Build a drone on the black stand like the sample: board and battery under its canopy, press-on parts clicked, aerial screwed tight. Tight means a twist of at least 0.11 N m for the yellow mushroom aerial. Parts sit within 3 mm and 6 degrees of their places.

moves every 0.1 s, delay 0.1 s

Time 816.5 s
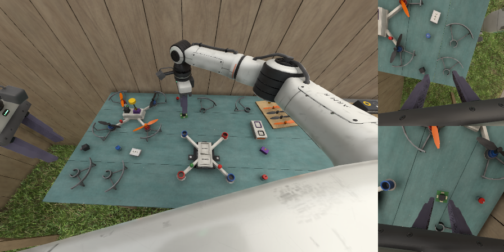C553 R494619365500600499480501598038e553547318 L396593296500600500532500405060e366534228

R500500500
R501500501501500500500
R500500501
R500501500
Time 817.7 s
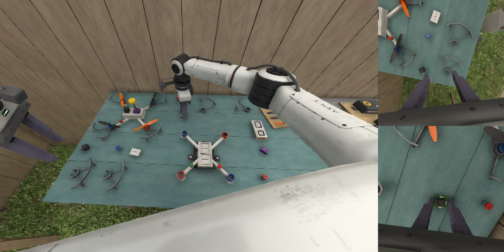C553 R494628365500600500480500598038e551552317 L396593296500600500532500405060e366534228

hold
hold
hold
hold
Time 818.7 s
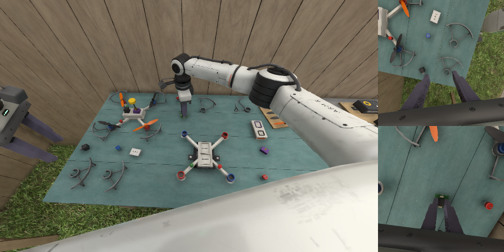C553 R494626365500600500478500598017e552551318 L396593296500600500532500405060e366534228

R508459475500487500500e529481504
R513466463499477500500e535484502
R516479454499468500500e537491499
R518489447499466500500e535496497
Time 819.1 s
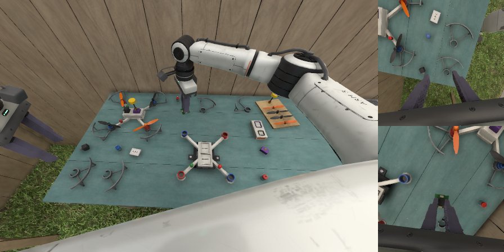C553 R497611355500600501458499591017e564544319 L396593296500600500532500405060e366534228

R520494442499467499500e533498495
R521497440498469499500
R521497439498470499500
R520498439498470499500
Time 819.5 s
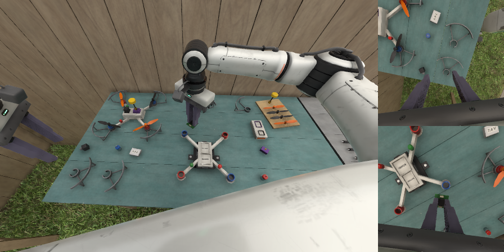C553 R505607331500600501420499560017e580542317 L396593296500600500532500405060e366534228

R520499441499471499500
R517502449499473500500
R513507459498476500500e510501496
R508510474498484499500
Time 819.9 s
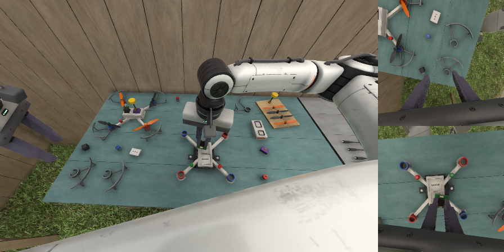C553 R514606306499600502402499521017e589543314 L396593296500600500532500405060e366534228

R504510488499493499500
R502509495499497500500
R501507498
R500504499
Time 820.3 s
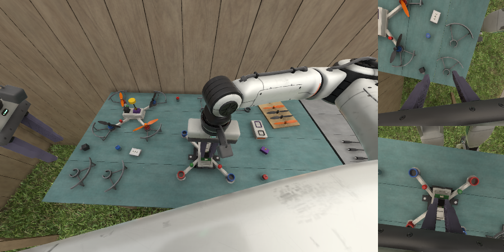C553 R516610299500600500400500506017e590545313 L396593296500600500532500405060e366534228

R500502499
R500501499
hold
hold
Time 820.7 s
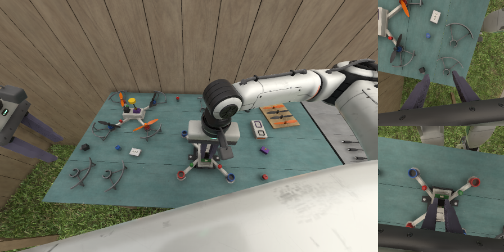C553 R516611299500600500400500506017e590545313 L396593296500600500532500405060e366534228

R500506500
R500510500
R500510500
R500507500
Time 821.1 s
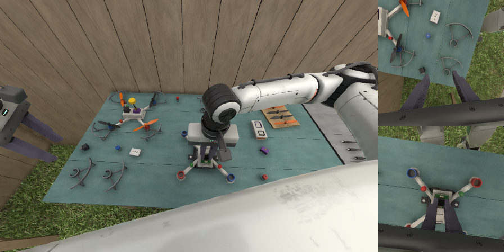C553 R516614298500600500400500506017e590547313 L396593296500600500532500405060e366534228

R500505500
R500505500
hold
R500501500
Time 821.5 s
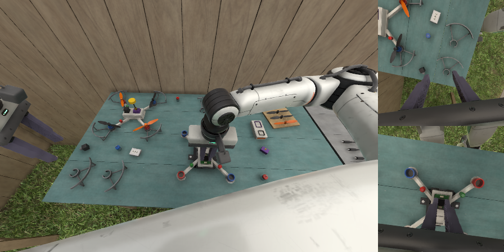C553 R516617299500600500400500506017e590548312 L396593296500600500532500405060e366534228

hold
hold
R500500500500499500510
R500500500500499500508
hold
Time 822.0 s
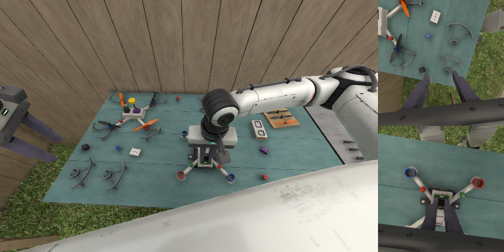C553 R516617299500600500400500505017e590548312 L396593296500600500532500405060e366534228

hold
hold
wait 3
R501488501 L510505503500503500490
R505476503 L522510507500507500500
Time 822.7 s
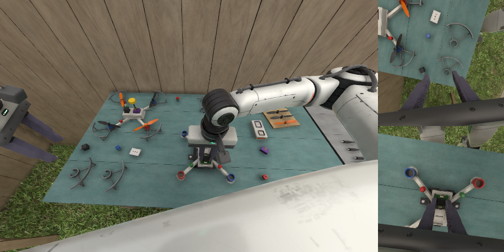C553 R516617299500600500400500505025e590548312 L396593296500600500532500405060e366534228

R517472513 L534515510500510500500e506501524
R531473523500499500500 L542518513500513500500e508502531
R541477530500498500500 L549521515500515500500e512506538
R545482534500498500500 L551523516501516500500e515508539
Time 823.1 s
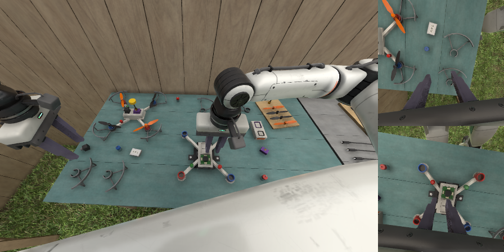C553 R524606304500600500400500504025e599542309 L409600301500600499518499402050e368536238

R547483536500498499500 L552523516501516499500e520508542
R547483535500498499500 L551523515500516499500
R547484535500498500500 L544524514500515500500
R547483536500498500500e520491478 L535525511501513500500
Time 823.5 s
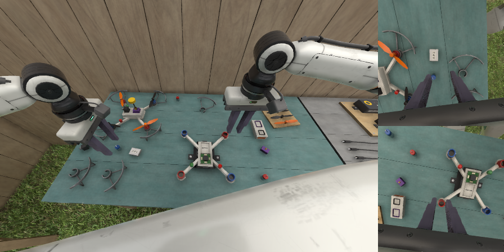C553 R544597319500600500400500501025e615537297 L432608307500600499493499400050e377538257

R547483535501497499500 L521523506501508499500
R546485534 L509518503501504499500
R543490532500498499500 L502510501
R537495528500498499500 L501503500
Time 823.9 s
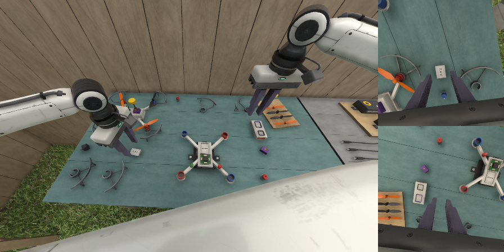C553 R564590334499600500400499498025e623535288 L442619310500600500480500402050e383543265

R524505519 L500500500500500500500
R512512509501499499500
R505510503
hold
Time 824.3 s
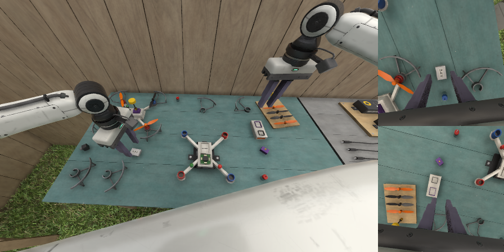C553 R576592343500600499400500496025e624536286 L443620310500600500479500402050e383544265

hold
R499500500
L500501500
L499507500
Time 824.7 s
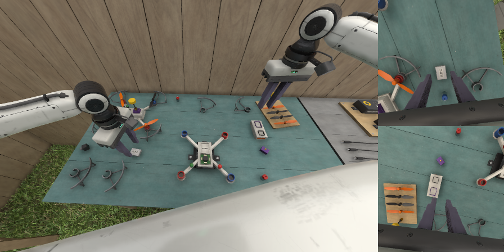C553 R576593343500600500400500496025e624536286 L443620310500600500479500402050e383544265

L499513499
L499515499
L500515499
L500513500
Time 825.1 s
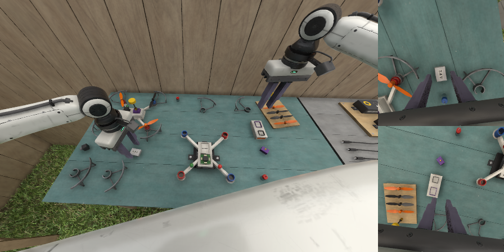C553 R576593343500600500400500496025e624536286 L442624310500600500479500402050e384546265

L500510500
L500506500
hold
hold
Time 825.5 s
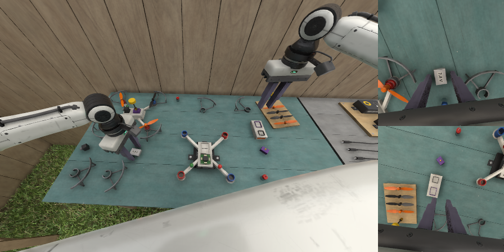C553 R576593343500600500400500496025e624536286 L442629310500600500479500402050e384548264

L500500500500500500468
hold
hold
hold
hold
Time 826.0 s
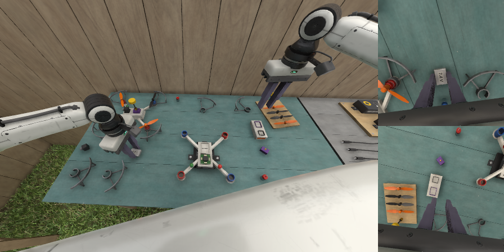C553 R576593343500600500400500496025e624536286 L442629310500600500479500402029e384548264

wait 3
L503488500500502500500
L509477500500505500500
L522475501500514500500
L536479500500523500500
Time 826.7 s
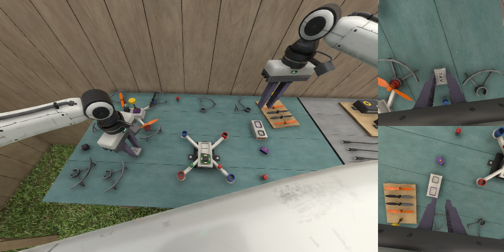C553 R576592343500600500400500496025e624536286 L444624310500600500476500403028e384546265

L548483500500528500500
L557486501500530500500e538493533
L561488500500530500500e545494533
L562488500500530499500e547495529
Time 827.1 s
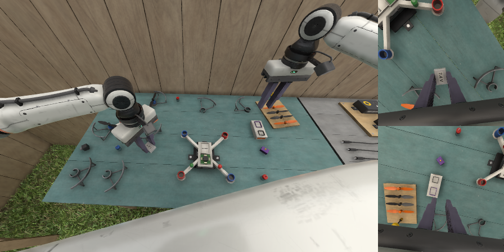C553 R576592343500600500400500496025e624536286 L464616310500600500440500420028e397543277

L561487501500531499500e549495525
L560487500500531499500e551494521
L561487500500530499500e553492517
L559488500501530499500
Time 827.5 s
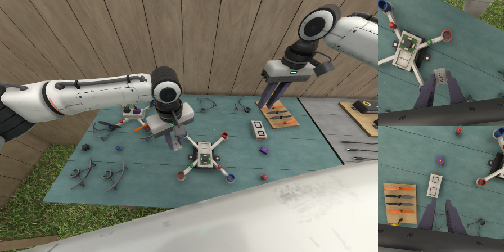C553 R576593343500600500400500496025e624536286 L491611310500600499410499456028e419541289

L551494500501529499500
L539499501501525499500
L524505501500515499500
L511509501500507500500
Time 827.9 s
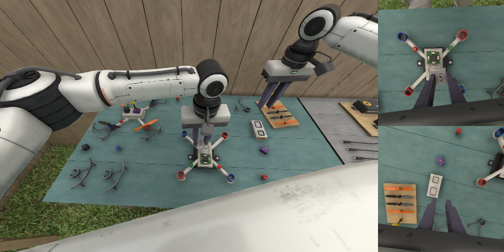C553 R576593343500600500400500496025e624536286 L513608310500600500400500498028e440539292

L504509500
L502506500501501499500
L502503500500501499500
L501502500500501500500
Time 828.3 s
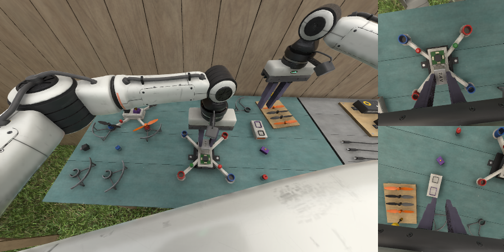C553 R576593343500600500400500496025e624536286 L516611310500600500400500504028e443541292

hold
hold
hold
L500506500
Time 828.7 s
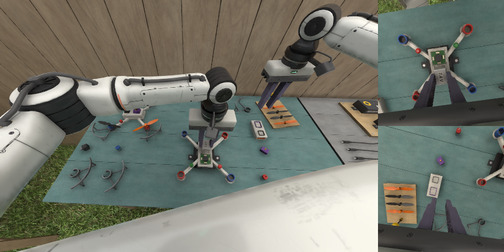C553 R576593343500600500400500496025e624536286 L517611310500600500400500505028e444541292

L500511500
L500511500
L500508500
L500507500
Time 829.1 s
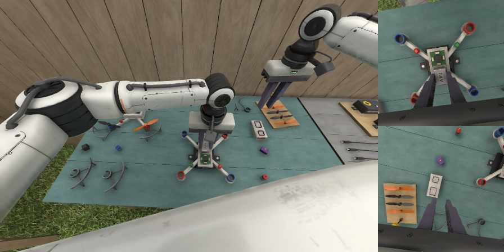C553 R576593343500600500400500496025e624536286 L517615310500600500400500505028e444543292

L500506500
hold
hold
hold
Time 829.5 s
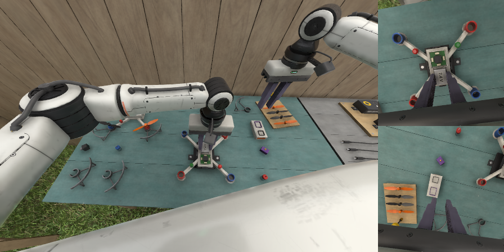C553 R576593343500600500400500496025e624536286 L517617310500600500400500505028e444544292

L500500500500500500513
hold
hold
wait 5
R506508497500501500540 L499488500500499500500
